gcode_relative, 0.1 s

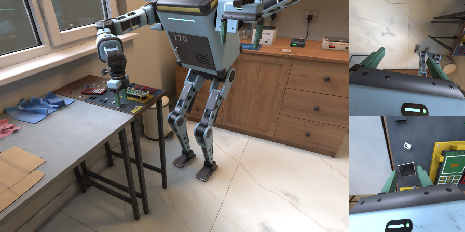R 543 -61 786, 0 0 -100, -92 -39 0, 52. L 366 415 1094, 0 0 -100, 0 -100 0, 110. Base. Camera 1106 766 1288, -64 -56 -52, -65 76 -3

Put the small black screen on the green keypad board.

T1 G91 G1 X-0.4 Y1.0 Z-4.0
